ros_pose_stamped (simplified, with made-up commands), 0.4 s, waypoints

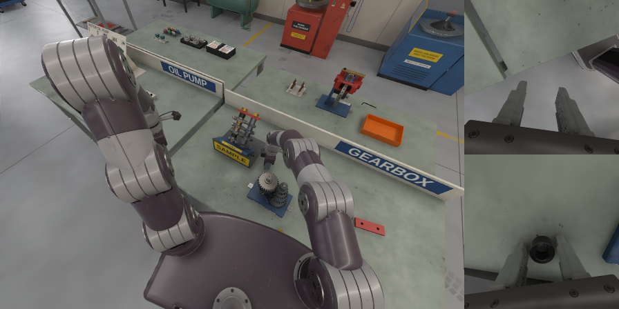R 543 1 835, 0 0 -100, -99 -14 0, 44. L 312 402 1102, -1 0 -100, -73 -68 1, 44. Base. Camera 10 24 1683, 52 17 -84, 31 -95 0
right_pose: {position: {x: 0.5428, y: 0.0008, z: 0.8350}, orientation: {x: 0.755, y: -0.656, z: -0.001, w: 0.000}}
right_gripper: {position: 0.0437}
left_pose: {position: {x: 0.3120, y: 0.4025, z: 1.1023}, orientation: {x: 0.917, y: -0.399, z: -0.006, w: 0.002}}
left_gripper: {position: 0.0444}
base: {forward: 0.0000, left: 0.0000, turn_left: 0.000}

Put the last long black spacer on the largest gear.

right_pose: {position: {x: 0.5429, y: 0.0013, z: 0.8352}, orientation: {x: 0.755, y: -0.656, z: 0.000, w: -0.001}}
right_gripper: {position: 0.0037}
left_pose: {position: {x: 0.3119, y: 0.4023, z: 1.1024}, orientation: {x: 0.917, y: -0.399, z: -0.006, w: 0.002}}
